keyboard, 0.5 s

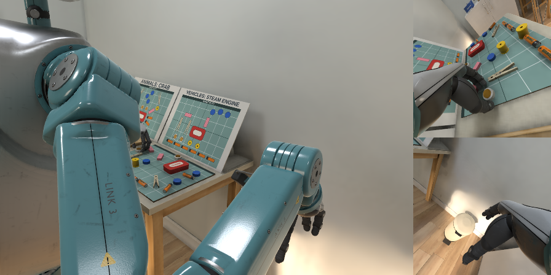R 188 357 423, 0 100 0, 71 0 70, 96, tips 15 -12 123, 21 106 124, 4 106 125. L -284 473 1137, 0 100 0, -87 0 49, 43, tips 15 -18 124, 24 -76 126, 6 -76 125. Base. Camera 1242, 2 34 94, 100 -4 0

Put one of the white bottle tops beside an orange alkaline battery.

L> f7 x13 thumb 0 -5 0 index 0 7 0 middle 0 7 0
